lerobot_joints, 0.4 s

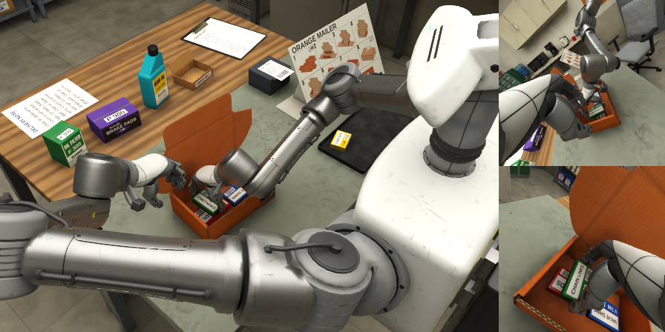R joints 57 31 -92 100 18 -72 102, 607 -29 63, -1 0 -100, 100 -1 -1, 80, tips 11 3 134, 26 99 136, 7 99 135, -11 46 60. L joints 93 63 -123 106 -2 21 75, 564 123 267, 2 -17 -98, -10 98 -17, 44, tips 14 -21 134, 25 -81 135, 6 -81 135, -11 -81 131. Torso joints 853. Base. Camera -33 510 1087, 46 -51 -73, -75 -66 -1
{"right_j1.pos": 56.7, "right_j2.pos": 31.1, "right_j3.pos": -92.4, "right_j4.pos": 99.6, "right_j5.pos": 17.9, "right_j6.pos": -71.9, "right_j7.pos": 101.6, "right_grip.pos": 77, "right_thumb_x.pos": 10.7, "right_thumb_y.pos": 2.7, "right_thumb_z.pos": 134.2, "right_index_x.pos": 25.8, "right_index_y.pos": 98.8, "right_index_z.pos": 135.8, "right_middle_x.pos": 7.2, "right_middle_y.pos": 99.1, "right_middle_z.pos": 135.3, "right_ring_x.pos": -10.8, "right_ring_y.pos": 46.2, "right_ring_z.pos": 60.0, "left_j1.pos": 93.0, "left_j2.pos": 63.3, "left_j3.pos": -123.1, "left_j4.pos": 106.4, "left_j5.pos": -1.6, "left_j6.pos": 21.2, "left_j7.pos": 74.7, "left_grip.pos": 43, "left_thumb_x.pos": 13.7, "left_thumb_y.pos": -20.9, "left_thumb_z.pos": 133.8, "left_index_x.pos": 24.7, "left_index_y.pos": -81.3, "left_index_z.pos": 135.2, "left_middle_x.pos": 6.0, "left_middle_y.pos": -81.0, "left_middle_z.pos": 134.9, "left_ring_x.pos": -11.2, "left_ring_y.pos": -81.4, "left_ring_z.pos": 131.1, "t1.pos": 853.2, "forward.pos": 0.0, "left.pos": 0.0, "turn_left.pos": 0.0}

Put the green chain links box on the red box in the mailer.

{"right_j1.pos": 55.4, "right_j2.pos": 30.1, "right_j3.pos": -93.3, "right_j4.pos": 96.9, "right_j5.pos": 16.0, "right_j6.pos": -69.8, "right_j7.pos": 102.3, "right_grip.pos": 63, "right_thumb_x.pos": 9.7, "right_thumb_y.pos": 18.7, "right_thumb_z.pos": 134.2, "right_index_x.pos": 25.3, "right_index_y.pos": 91.9, "right_index_z.pos": 135.7, "right_middle_x.pos": 6.9, "right_middle_y.pos": 90.3, "right_middle_z.pos": 134.5, "right_ring_x.pos": -10.8, "right_ring_y.pos": 46.3, "right_ring_z.pos": 59.9, "left_j1.pos": 93.0, "left_j2.pos": 63.3, "left_j3.pos": -123.1, "left_j4.pos": 106.4, "left_j5.pos": -1.6, "left_j6.pos": 21.2, "left_j7.pos": 74.7, "left_grip.pos": 43, "left_thumb_x.pos": 13.8, "left_thumb_y.pos": -20.7, "left_thumb_z.pos": 133.8, "left_index_x.pos": 24.7, "left_index_y.pos": -81.3, "left_index_z.pos": 135.3, "left_middle_x.pos": 6.0, "left_middle_y.pos": -81.0, "left_middle_z.pos": 134.9, "left_ring_x.pos": -11.2, "left_ring_y.pos": -81.7, "left_ring_z.pos": 131.8, "t1.pos": 853.2, "forward.pos": 0.0, "left.pos": 0.0, "turn_left.pos": 0.0}
